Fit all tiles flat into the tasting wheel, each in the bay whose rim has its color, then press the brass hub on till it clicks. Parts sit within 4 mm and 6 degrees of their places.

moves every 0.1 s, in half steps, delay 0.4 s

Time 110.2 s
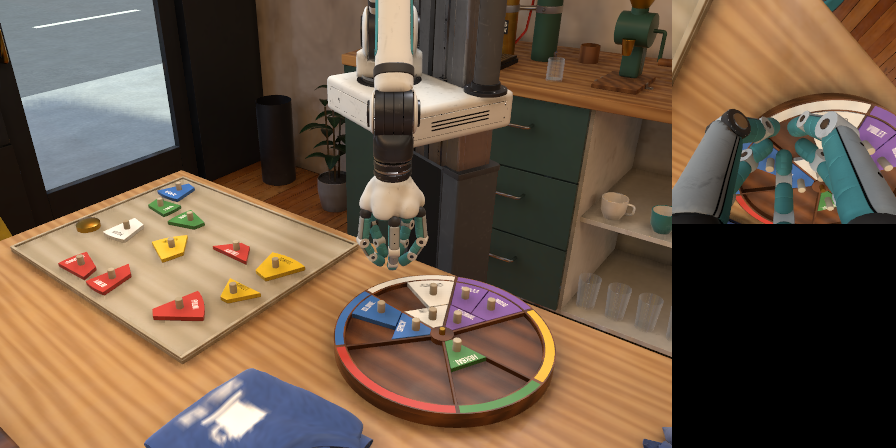C528 R518638475500600499558499419024t500479646i519494646m512516647r488516646l481494647e525497540

R384498555500504500500
R384498555500504502500
R386498555502504502500
R386500555502504502500
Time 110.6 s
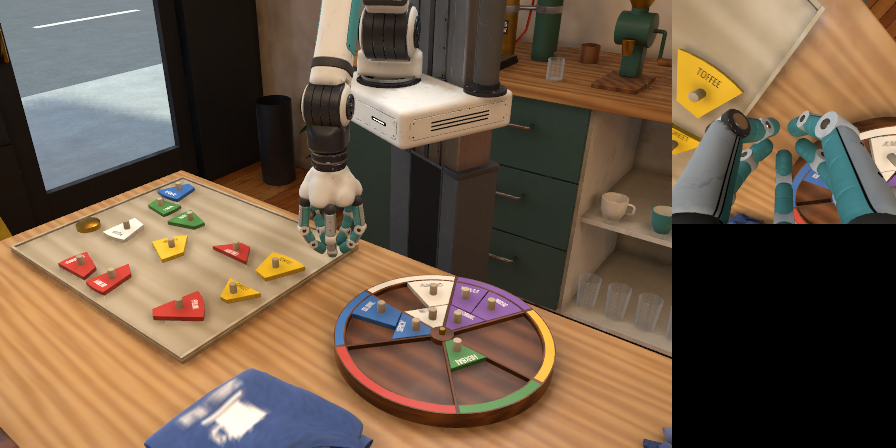C528 R493637486501600500556499417025t500479646i519494646m512517647r488516646l481494647e514494545

R384500553500504502500
R384498553500504502500
R384498553502504502500
R384498555502504502500
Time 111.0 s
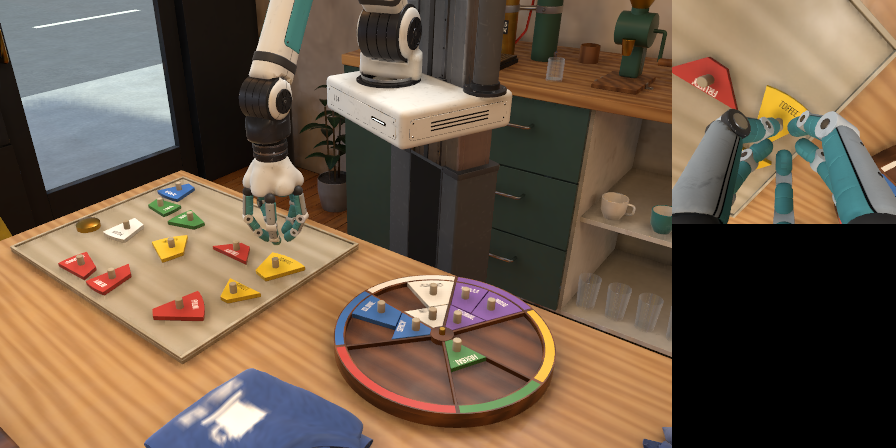C528 R468637498501600500553499415025t500479646i519494646m512517647r488516646l481494647e502494550

R384498555500504502500
R384498555500504502500
R384500553502504502500
R386502553502504502500
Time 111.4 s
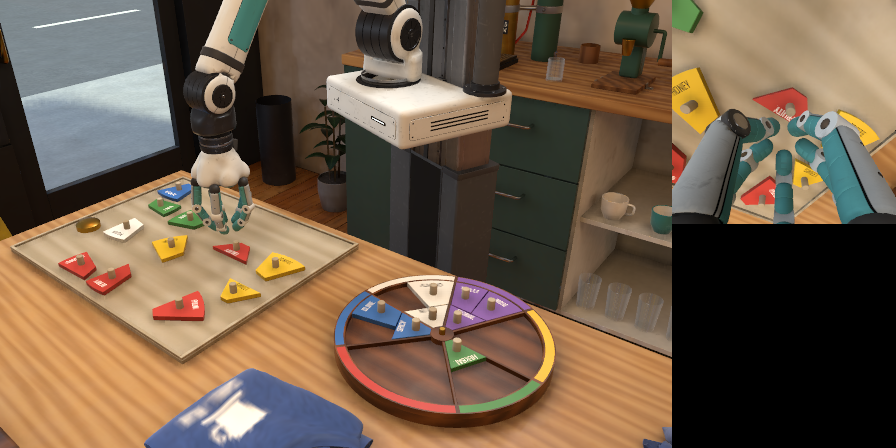C528 R442638509501600500551499414025t500479646i519494646m512517647r488516646l481494647e491497555

R386504553500504502500
R388506553500504500500
R397508551500504500500
R417512540500504502500
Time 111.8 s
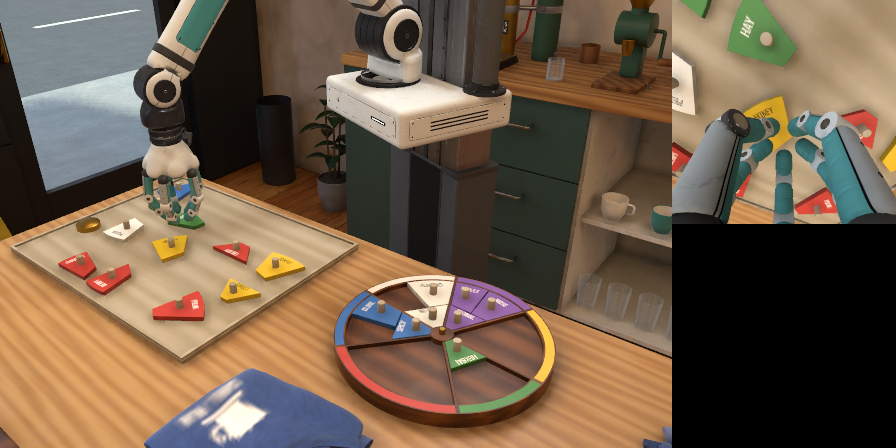C528 R417638521500600500548500412025t500479646i519494646m512517647r488516646l481494647e479502560

R438512531
R463508518
R484506510
R495502503
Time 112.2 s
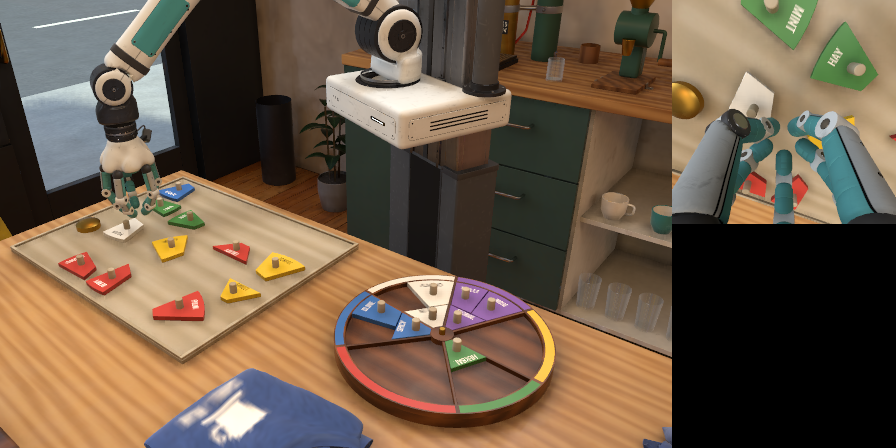C528 R393640531501600499545499411025t500479646i519494646m512517647r488516646l481494647e466511564

R500500502
hold
hold
hold
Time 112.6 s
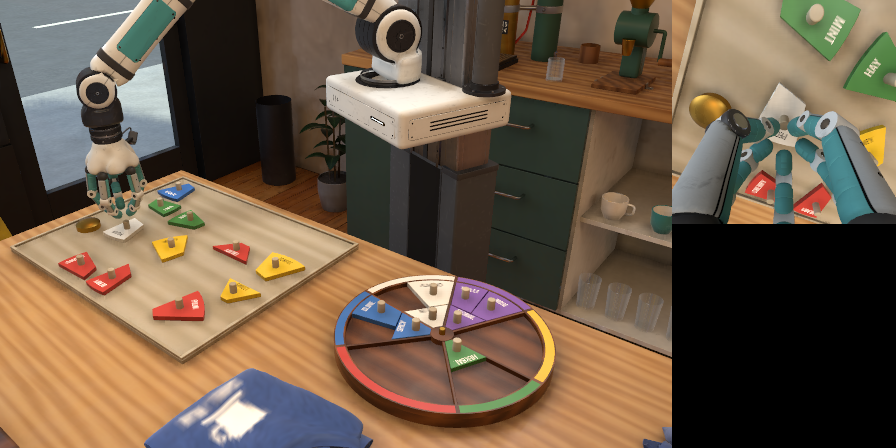C528 R386642535500600499545499411025t500479646i519494646m512517647r488516646l481494647e461516566

hold
hold
R504496501
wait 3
R501508504
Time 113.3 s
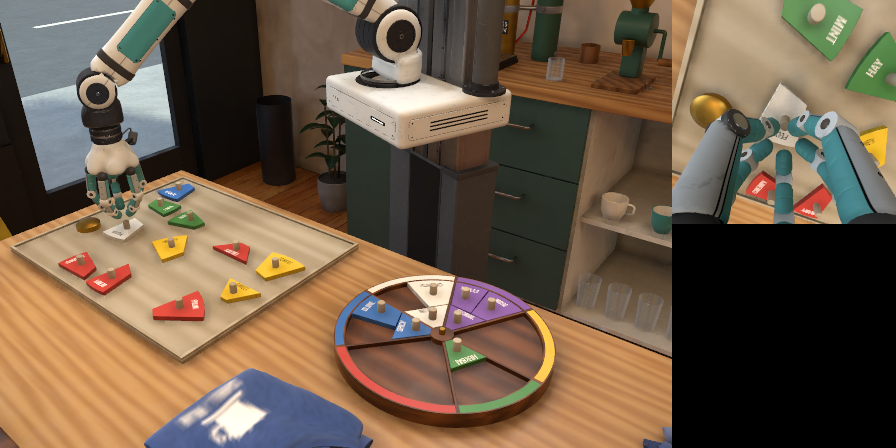C528 R386642535500600500545500411025t500479646i519494646m512517647r488516646l481494647e461517566

R501516504
R501524504
R499528504
R502526502
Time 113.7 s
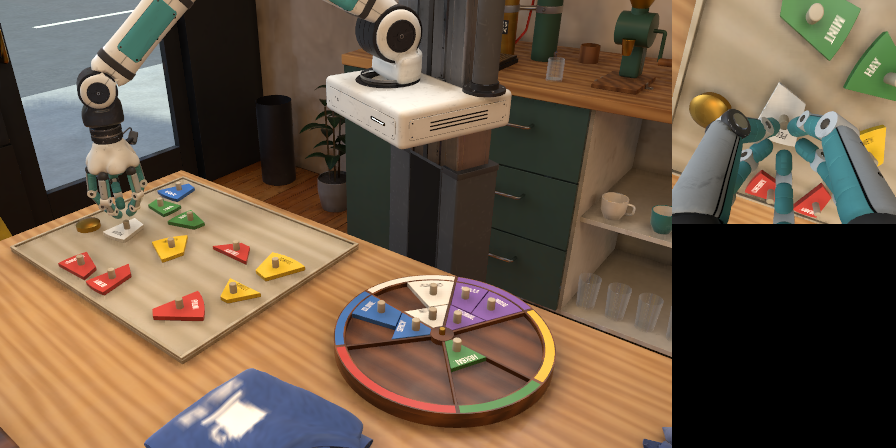C528 R386642535500600500545500411025t500479646i519494646m512517647r488516646l481494647e461516566

R502518502
R502510502
R500504502t500501500i499500500m499498500r501499500l502501500
Rt500504500i496501500m497496500r503496500l505502500
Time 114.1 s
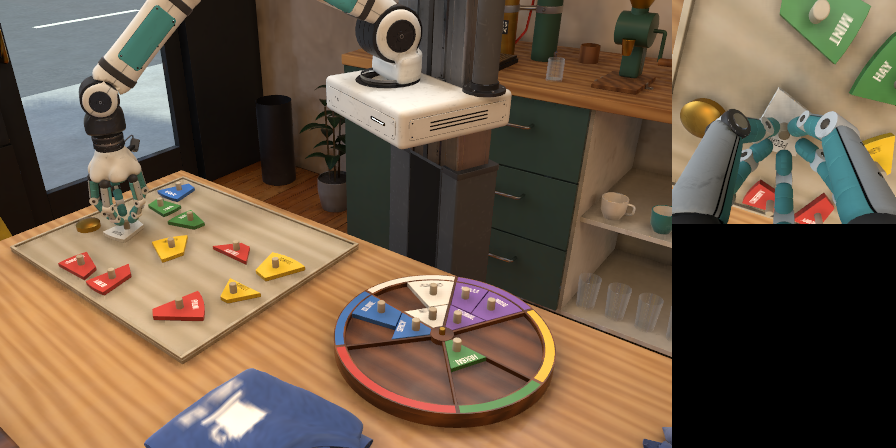C528 R386647535500600500545500411025t500479646i519494646m512517647r488516646l481494647e459519565

hold
R502498502t500504501i496501501m497496500r503496500l505502500
Rt500504501i496502501m497496500r503496500l506502500
Rt500504500i495502500m497496500r503496500l506501500
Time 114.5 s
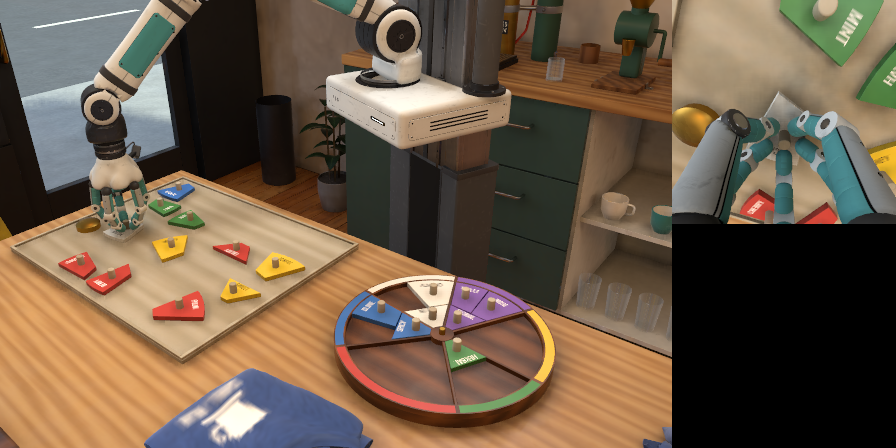C528 R386650535500600500545500411024t500480646i519494646m512516647r488516646l481494647e458521565

Rt500506500i494502500m497495500r503496500l506502500
Rt500506499m499499499r503495499l501500499
Rt500502499i495501497m497496497r502497498l506502497
Rt500506495i488504492m492490492r507491493l513504492
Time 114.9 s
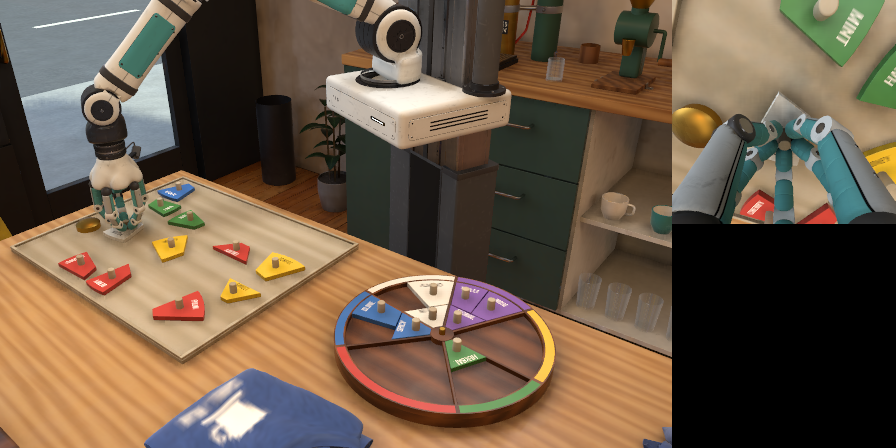C528 R386650535500600500545500411014t500484647i515495647m509512647r491512647l486496647e458521565

Rt500511492i482506487m489484488r511485488l519506487
Rt500513492i481506487m488483488r512484488l520506487
R502496500t500512493r511485488
R502486500
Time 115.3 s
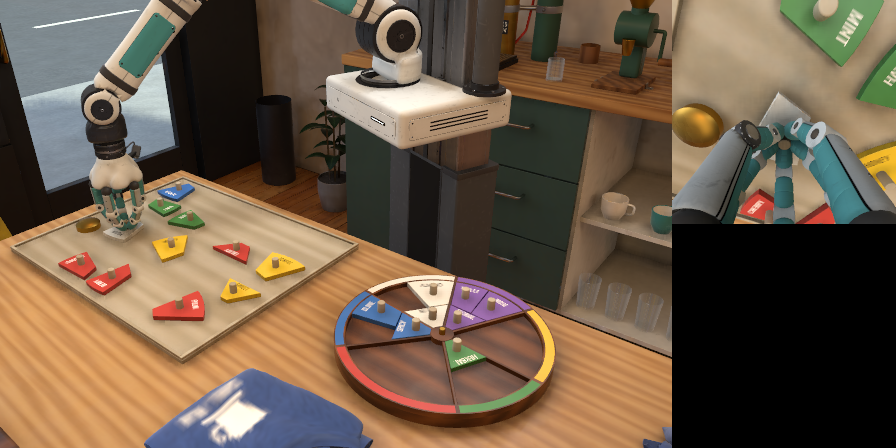C528 R386650535500600500545500411010t500487648i513496648m508511648r493510648l488496648e458521565

R502472502
R506460501500502500500m489485488l519507487
R513454496500506500500
R531458485500514500500
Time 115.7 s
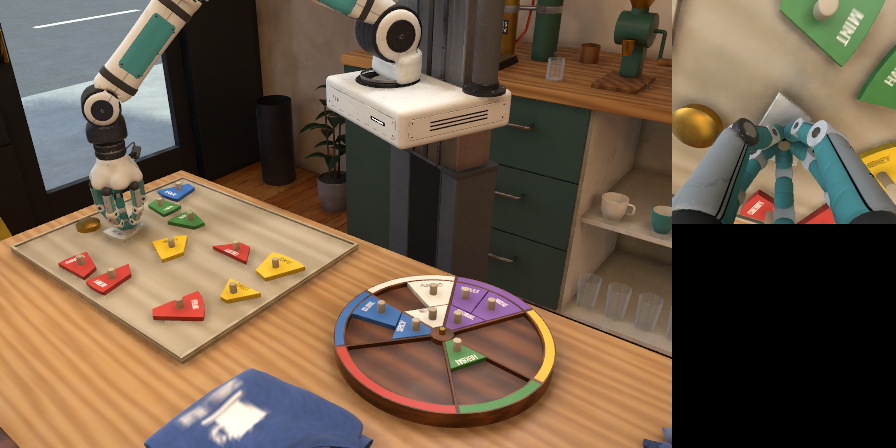C528 R386650535500600500545500411007t500488646i512496647m507510647r493509646l490496647e458521565

R553468474500522500500
R579478462500532498500
R599486451500540498500
R610492446500546500500
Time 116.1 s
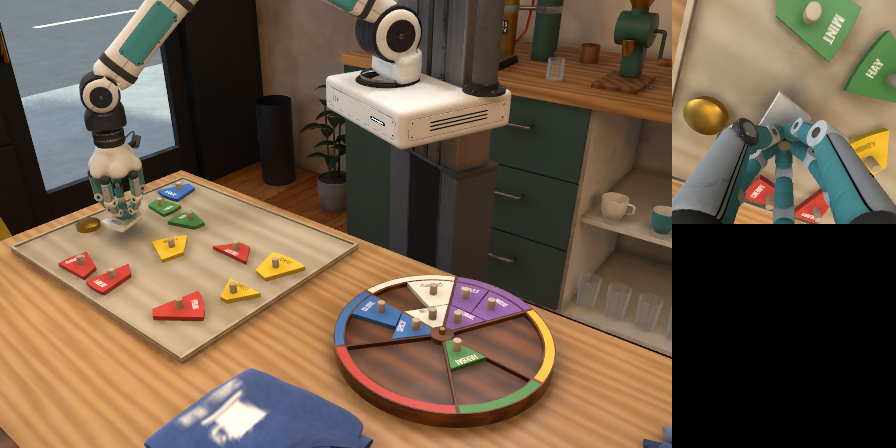C528 R387643535500600500543500410007t500488646i512496647m507509647r493509646l490496647e461516565

R616496443500548500500
R616498443500548500500
R614498443500550498500
R614498443498550498500
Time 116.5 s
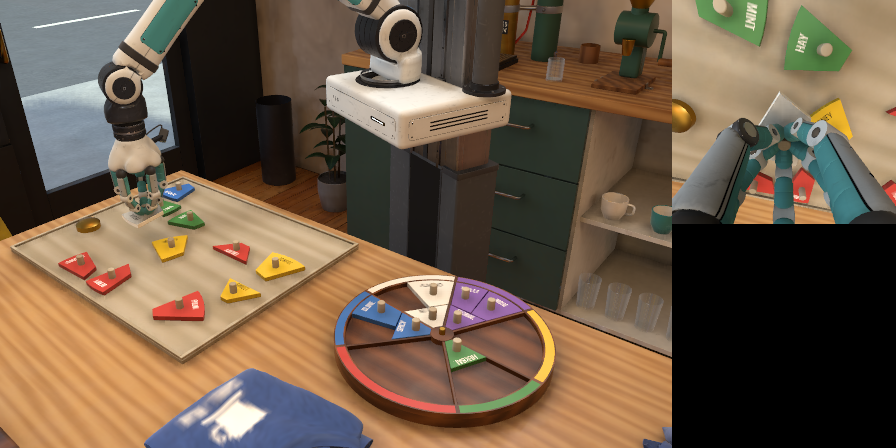C528 R403638526500600500521500402007t500488646i512496647m507509647r493509646l490496647e471507562

R616498443498550500500
R616498443498550500500
R616498443500548498500
R614498443500548498500
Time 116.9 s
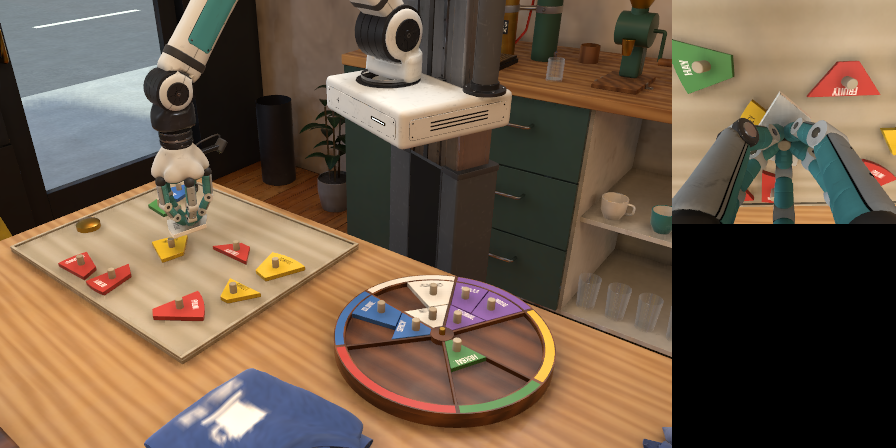C528 R428637513499600500484500401007t500488646i512496647m507509647r493509646l490496647e483500557

R614498441498550498500
R614498443498550498500
R614498443498550500500
R614498441498550500500
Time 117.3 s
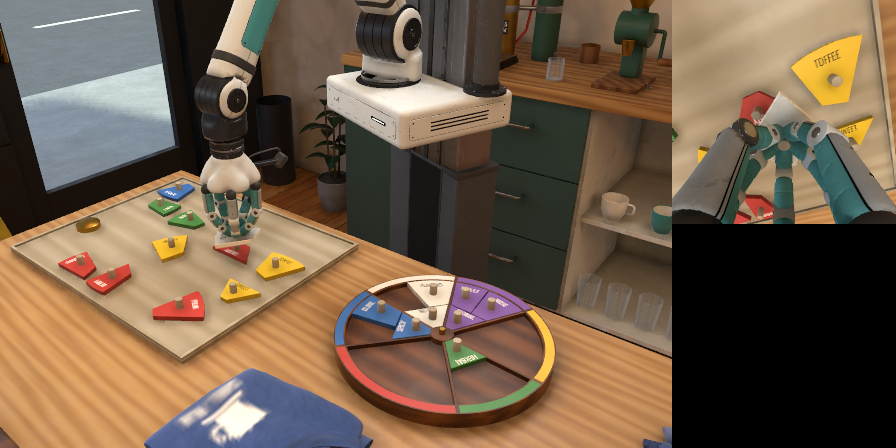C528 R454638500499600500450500414007t500488646i512496647m507509647r493509646l490496647e495497551

R614498441498550498500
R614498441500550498500
R614500443500548498500
R612502445498548500500
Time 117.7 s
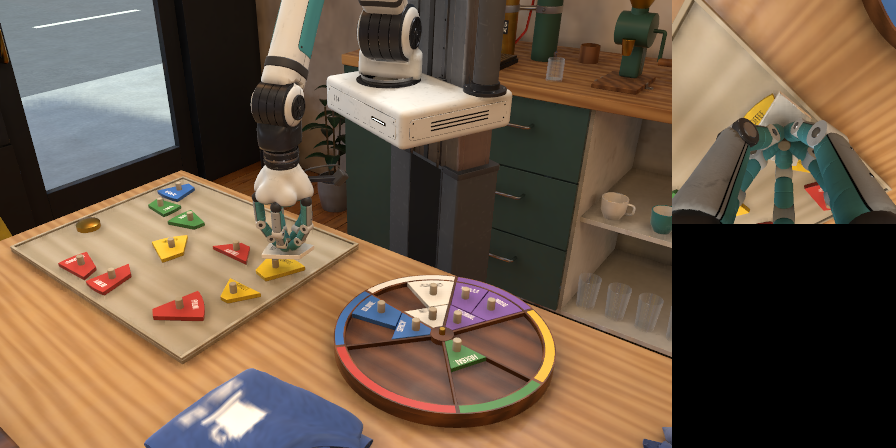C528 R479638487499600500421499438007t500488646i512496647m507509647r493509646l490496647e506496546

R605506450498546500500
R586510457498536498500
R562514467498526498500
R535518483498516498500
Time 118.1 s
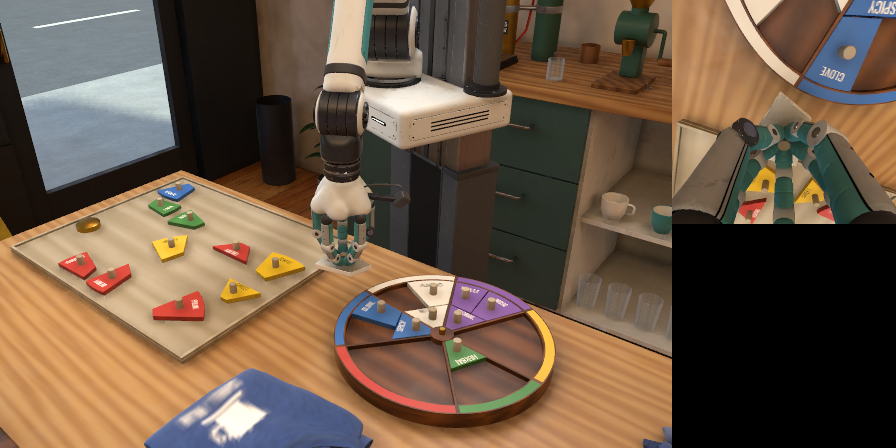C528 R504638474499600501404499471007t500488646i512496647m507509647r493509646l490496647e517498539

R517520493498508500500
R506518499500504500500
R502510500
R500504502
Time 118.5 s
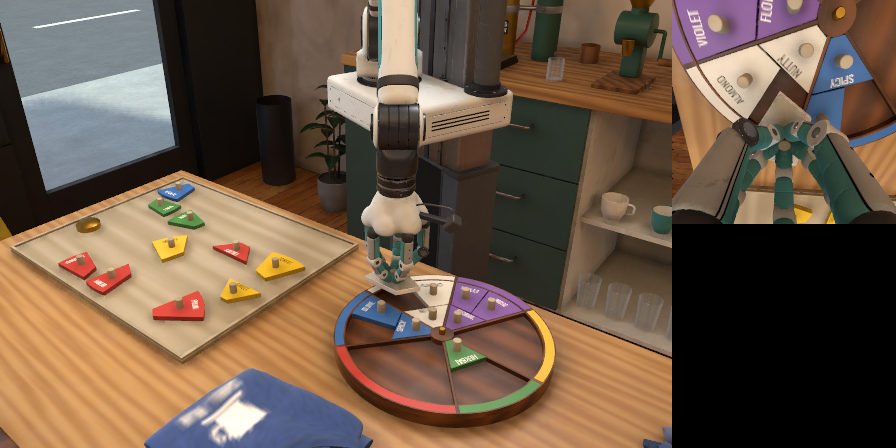C528 R523640464499600500400499498007t500488646i512496647m507509647r493509646l490496647e526502533

hold
Ri481507487l519506487
hold
hold
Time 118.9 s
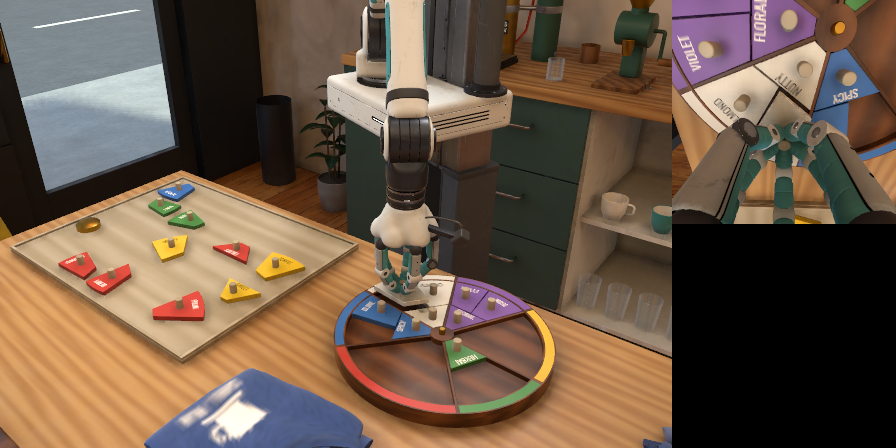C528 R525644463499600501400499503007t500488646i512496647m507509647r493509646l490496647e527505530

hold
hold
R499498504
hold
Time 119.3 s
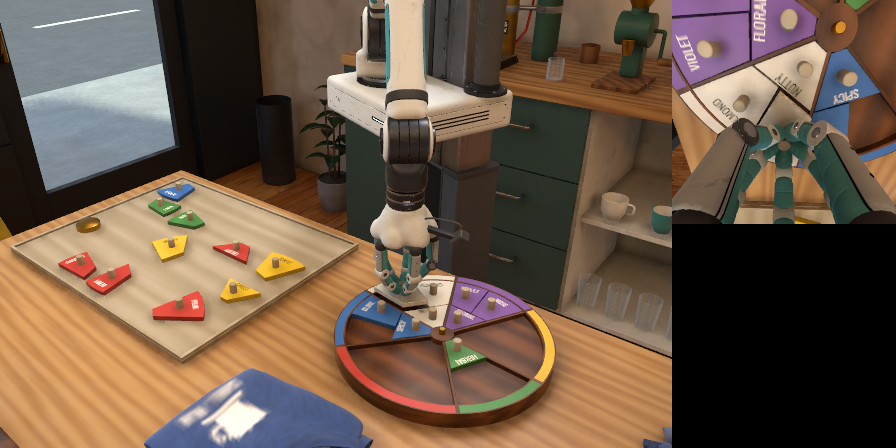C528 R525645463500600500400500502007t500488646i512496647m507509647r493509646l490496647e527505530

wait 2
R500500500506496503500
R502502500513494506500
R502504498517496509500
R503504496515500508500
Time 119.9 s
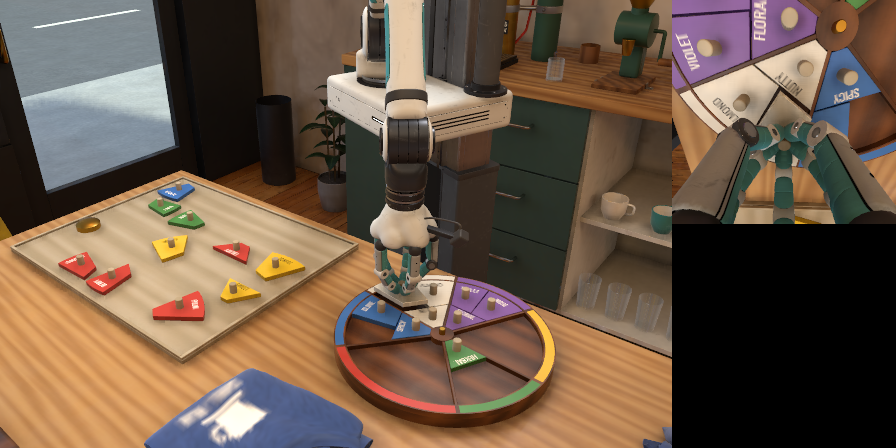C528 R525645463500600500400500502007t500488646i512496647m507509647r493509646l490496647e526505530

R505504495509500505500
R505504497502500502500
R502504500492500497500
R499504508485500494500
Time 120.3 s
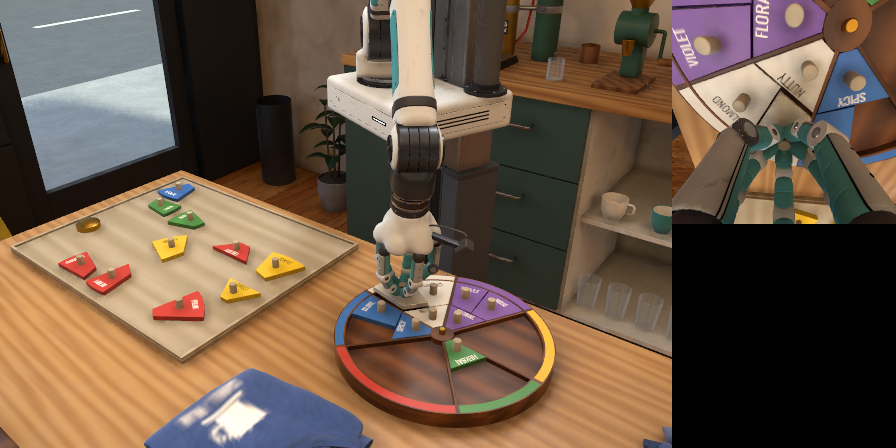C528 R525645462495599510400495499007t500488646i512496647m507509647r493509646l490496647e528508527

R497504508483500491500
R497504508487500492500
R497502506491500495500
R499500504
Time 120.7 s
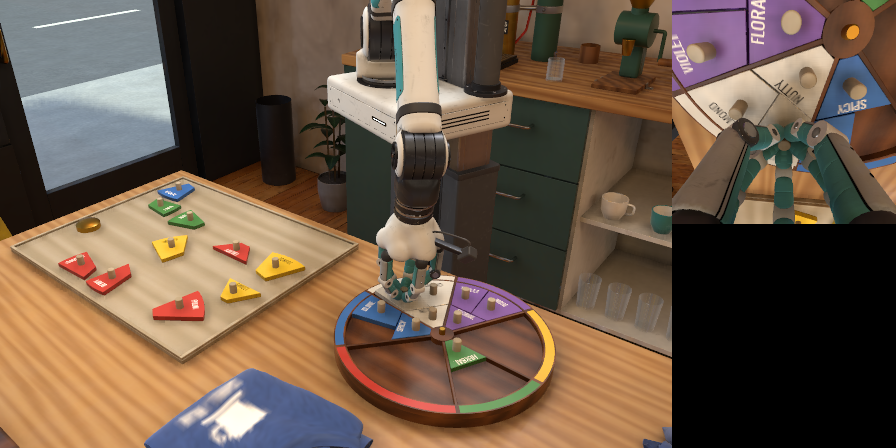C528 R525647462496600507400496500007t500488646i512496647m507509647r493509646l490496647e528509526

hold
hold
hold
R500498502t500506497i490503494m494492495r506493495l510504494
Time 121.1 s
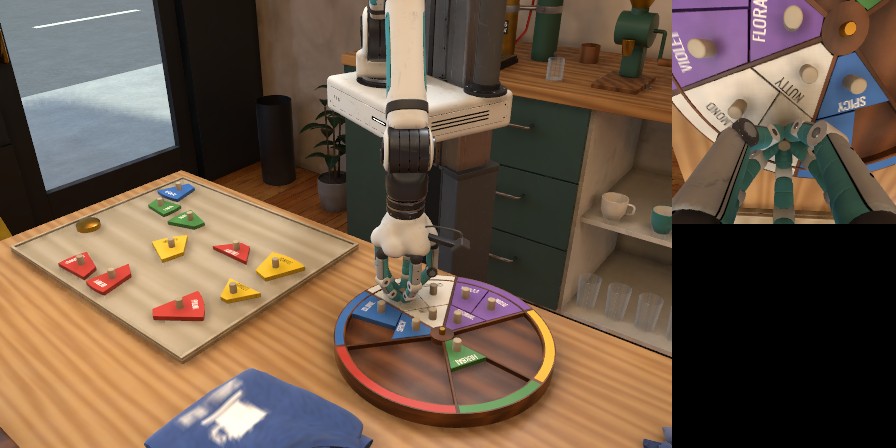C528 R525648462500600500400500500007t500488646i512496647m507509647r493509646l490496647e527507528

Rt500501500i499500500m500499500r500499500l501500500
Rt500499500i501500500m500501500r500501500l499500500
Rm500501500r500501500
Rt500499499i501500499m500501499r500501499l500500499
Rt500499499m501501499l499500499
Rt500497499i502499499m502502499r498502499l498499499
Rt500498500i502499500
Rt500499500m501501500r499501500
Rr499501500l497499500
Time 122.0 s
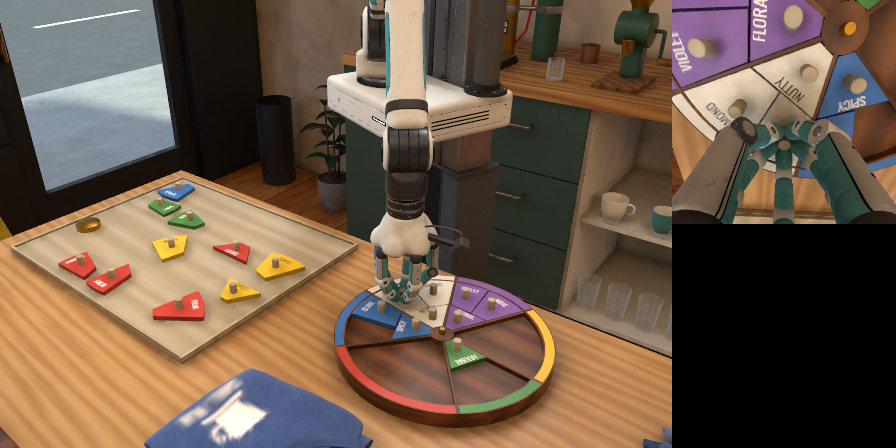C528 R525648462500600500400500500011t500486646i514496647m508511647r492511647l488496648e526507528

R500492502l498500500
R500482502t500500501r500501501
R499472504
R495464507
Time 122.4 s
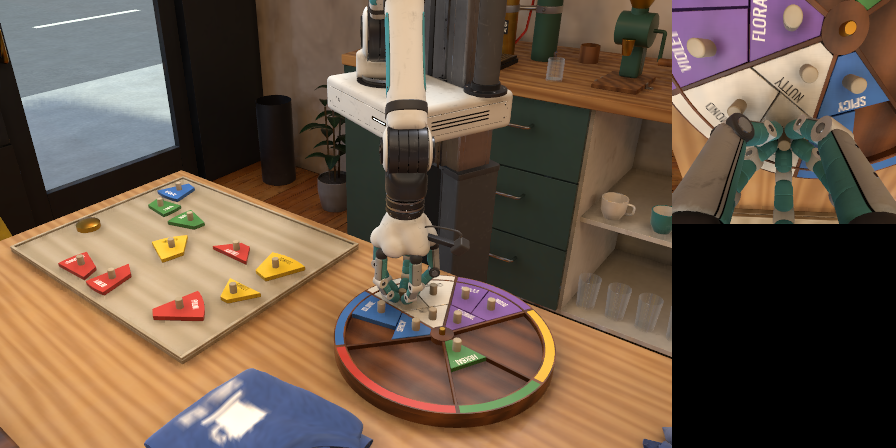C528 R525648462500600500400500500016t500484646i515495647m509513646r491512646l486495646e526507528

R483462516t500496500i504499500m503504500r498503500l496499500
R467468527500498500500
R445478544500496500500
R424484559500496500500
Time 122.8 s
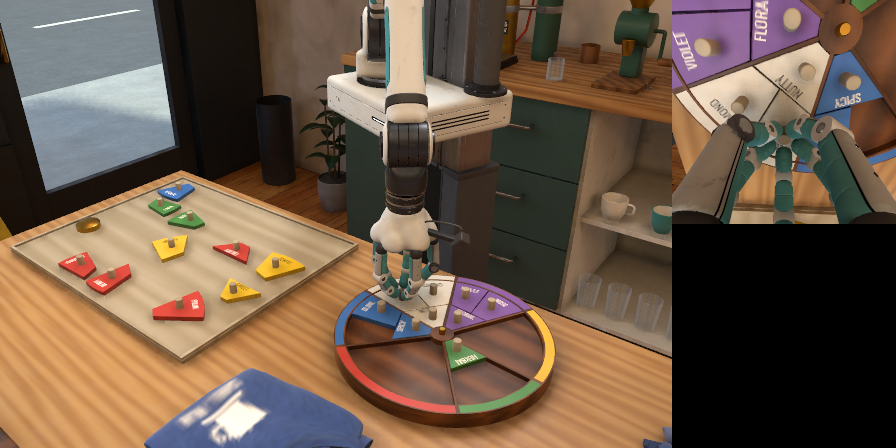C528 R525645462500600500400500500016t500484647i516495647m509513646r490513647l484495646e526505530

R412490569500496500500r499501500
R405496574500494500500
R403498576
R403498576502496502500
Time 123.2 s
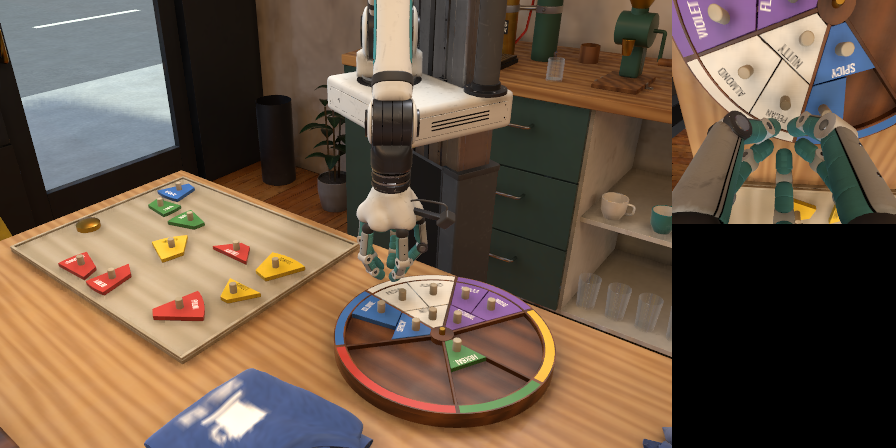C528 R518639468500600500400500498023t500480647i519494647m512516646r489515647l481494646e523500536

R403498576502494502500
R405498578502494502500
R403498576500494502500
R403498576500494500500
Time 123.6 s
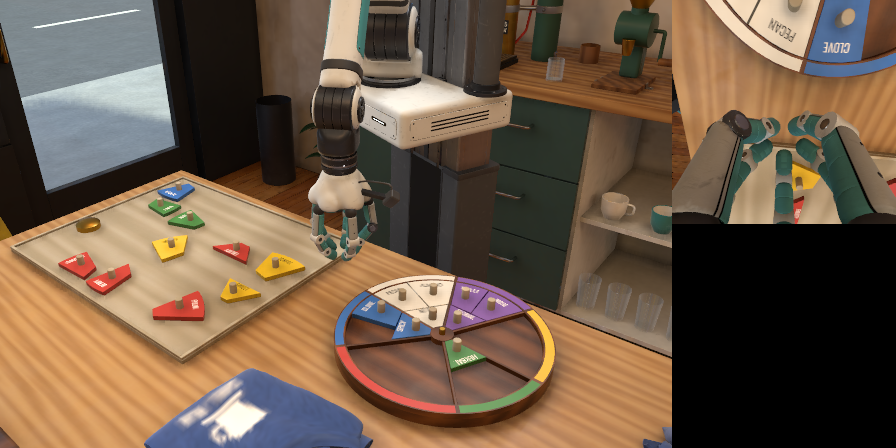C528 R497638483500600500400500495025t500480647i519494647m512517646r488516647l480494646e514495544

R403498578502496500500
R405498578502496502500
R405498578502494502500
R403498576500494502500
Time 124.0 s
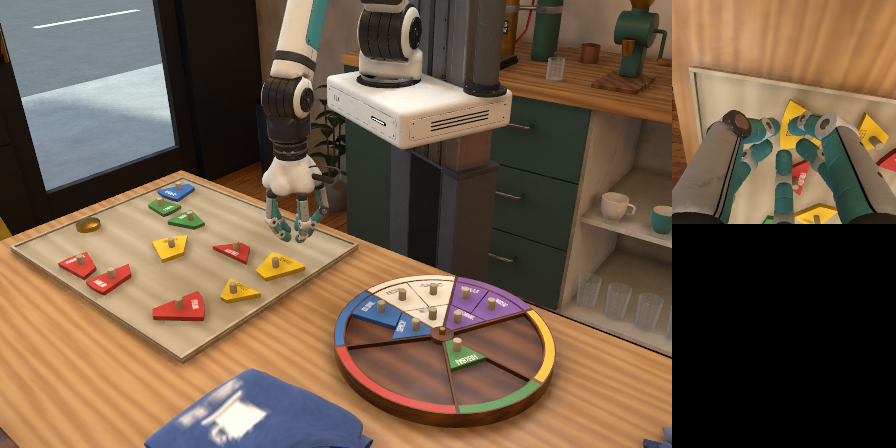C528 R476638500500600500400500490025t500480647i519494647m512517646r488516647l480494646e505492552

R401498576500494502500
R403498578
R403500578502496500500
R403500576502494500500
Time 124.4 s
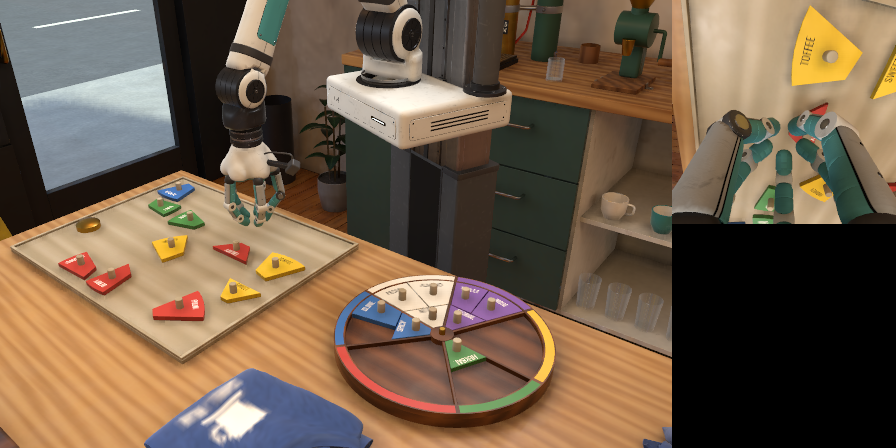C528 R455637516500600500401500487025t500480647i519494647m512517646r488516647l480494647e496492560

R401500576502494502500
R403502576502494502500
R405506576
R408508573500496502500
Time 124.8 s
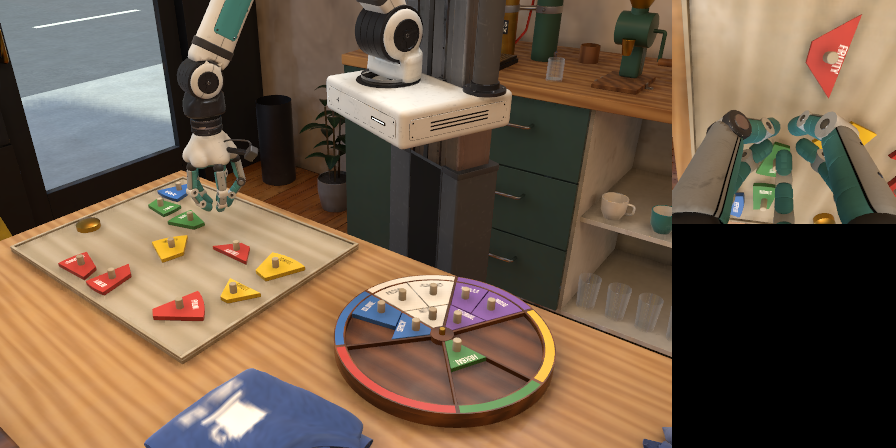C528 R434638533500600500401500483025t500480647i519494647m512517646r488516647l480494647e486494567

R419510564500494502500
R437512551
R460510534
R479508517
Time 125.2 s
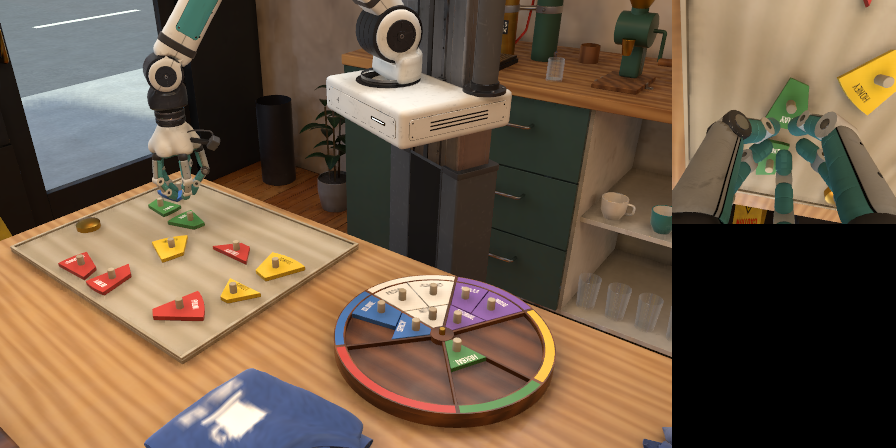C528 R413638549500600500402500479025t500480647i519494647m512517646r488516647l480494647e475499573

R493504507
hold
R500498502
R500498500500498500500
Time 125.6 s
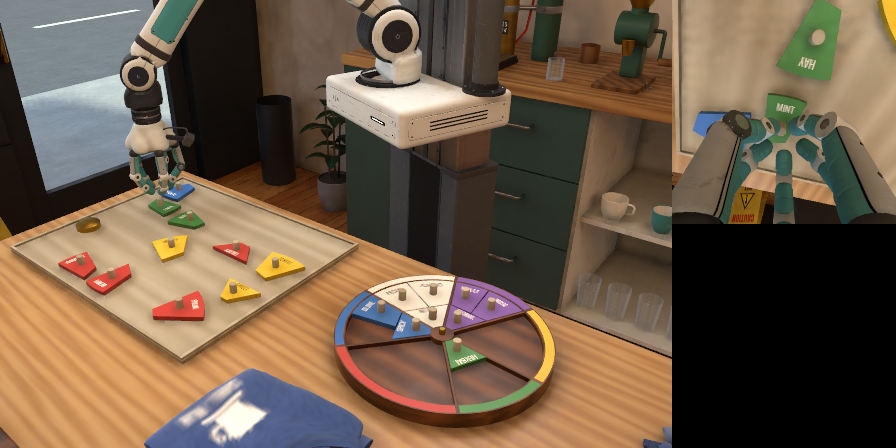C528 R398641560500600500403500476025t500480647i519494647m512517646r488516647l480494647e467505578

hold
R502498500500500500500
hold
R502500502
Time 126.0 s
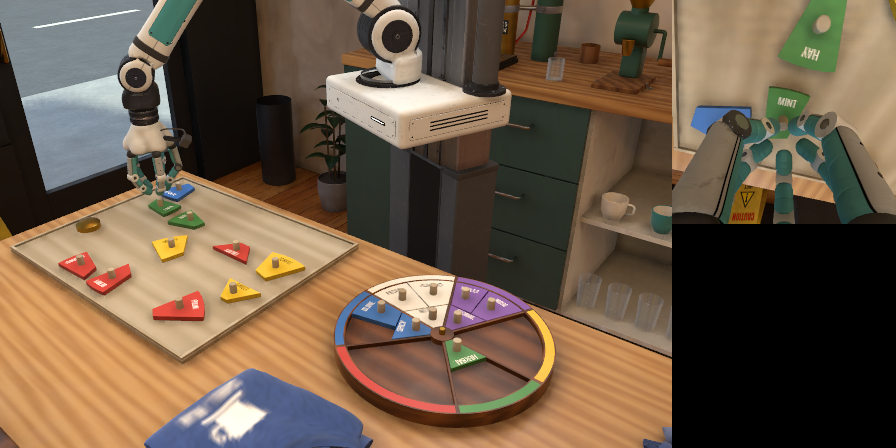C528 R397642561500600500403500476025t500480647i519494647m512517646r488516647l480494647e466506578

R502506502
R503514505
R503522505
R503528505
R504526503
R502518500
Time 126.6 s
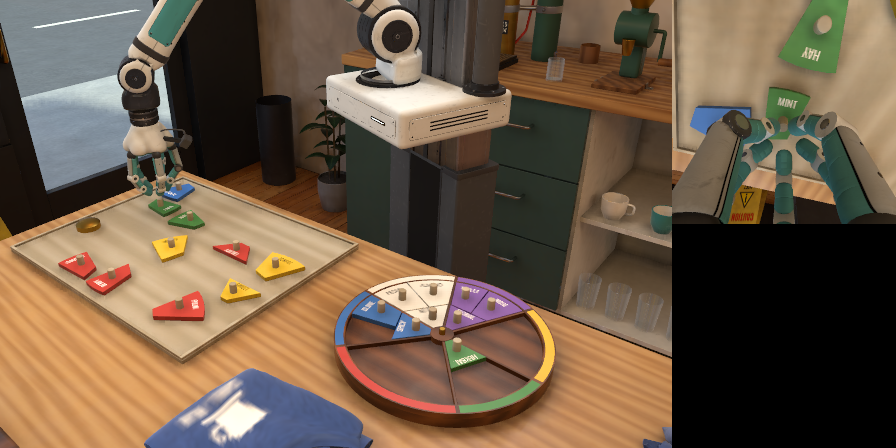C528 R397643561500600500403500476025t500480647i519494647m512517646r488516647l480494647e466506578

R502510500
R502506502t500502500i498501500m499499500r501498500l502500500
Rt500505500i495502500m497496500r503496500l505501500
Rr503496500
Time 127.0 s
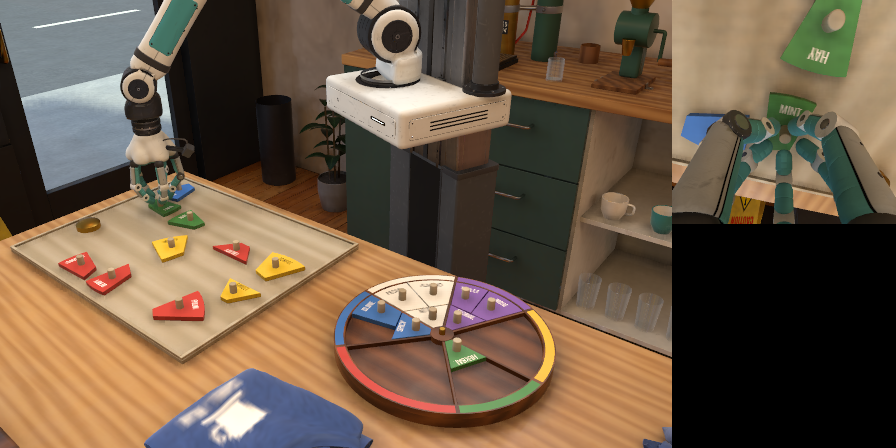C528 R398648562500600500403500476025t500480647i519494647m512517646r488516647l480494647e463509578

Rt500505500i494502500m497496500r503496500l505502500
Rt500505500i494502500m497496500r503495500l505502500
Rt500505500i494502500m497496500r503496500l505502500
Rt500505500i494502500m497496500r504495500l505502500
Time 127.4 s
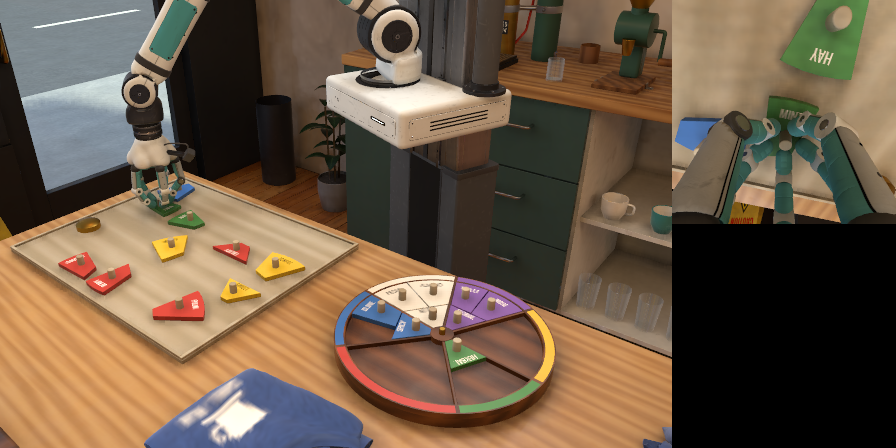C528 R398650562500600500403500476022t500482647i518494647m512516646r489515647l482494647e462510577

Rt500500499i499500499m499499500r501499499l506502500
Rt500504498i493502496m497495497r504494496l506502497
Rt500509494i486504490m493490492r509488491l512504491
Rt500513493i481506488m490486489r511485489l516505488
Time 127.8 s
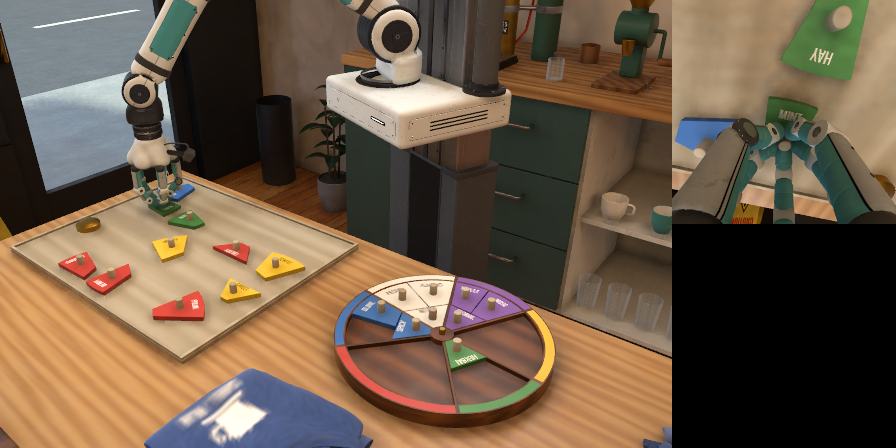C528 R398650562500600500403500476011t500487647i513496648m509512647r492511648l487496647e462510577

Rt500510494i485505490m492489492r509488491l513504491
R502496500t500509495i486505491
R502484500
R502472500
